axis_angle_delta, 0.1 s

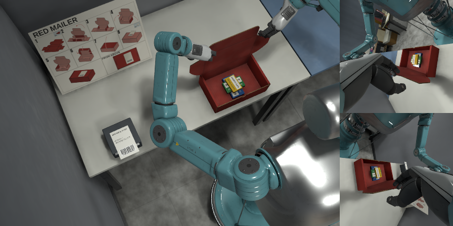R 535 -138 1028, 35 20 -91, -51 86 0, 35, tips 15 22 125, 21 72 125, 4 72 125. L 537 145 1028, 35 -21 -91, 50 86 0, 35, tips 15 -22 124, 21 -72 125, 4 -72 125. Base. Camera 22 500 2122, 31 -14 -94, -42 -91 0

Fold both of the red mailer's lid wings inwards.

right position: 0.2 0.0 -0.1; rotation: 0.01 -0.87 -0.49 0.4; gripper: 3.6; thumb: 0.0 0.0 -0.1; index: 0.0 0.0 0.0; middle: 0.0 0.0 0.0
left position: 0.1 -0.1 0.0; rotation: 0.06 -0.89 0.45 0.2; gripper: 3.5; thumb: 0.0 0.0 0.0; index: 0.0 0.0 0.0; middle: 0.0 0.0 0.1
base: 0.0 0.0 0.0
